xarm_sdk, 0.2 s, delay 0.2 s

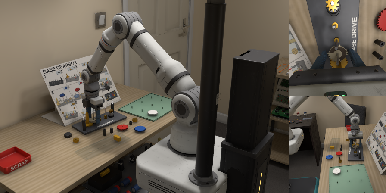R 644 -71 797, -1 0 -100, -99 15 1, 63. Base. Camera -466 941 1511, 57 -73 -37, -79 -61 0
arm.set_servo_cartesian([643.9, -70.9, 797.0, 179.7, 0.0, -98.4])
arm.set_gripper_position(484)
base.move(0.0, 0.0, 0.0)

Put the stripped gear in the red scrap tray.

arm.set_servo_cartesian([643.3, -70.1, 792.8, 179.9, 0.0, -98.5])
base.move(0.2, 0.0, 0.0)
